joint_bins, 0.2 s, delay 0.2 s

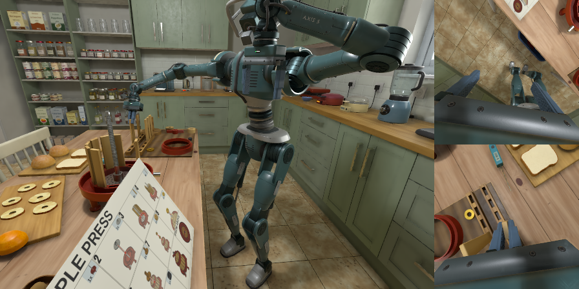R joints 85 71 -113 49 -44 60 101, 485 -586 156, 33 30 -90, 66 -75 0, 10. L joints 125 73 -96 122 114 -107 52, 329 307 420, 0 0 -100, 0 -100 0, 110. Torso joints 464. Base. Camera 791 734 490, -55 -76 -35, -81 58 2

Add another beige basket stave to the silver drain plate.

145 135 126 142 113 134 141 0 126 129 127 130 126 130 128 255 133 128 128 128
